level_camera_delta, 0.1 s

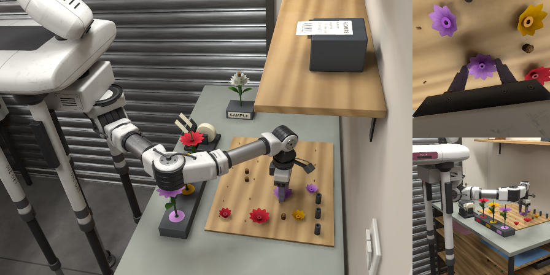R 163 964 958, 0 100 0, -30 0 -95, 61. Base. Camera 997, -6 60 80, 99 10 0

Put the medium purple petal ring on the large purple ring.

R497480499500500500497 B500500500
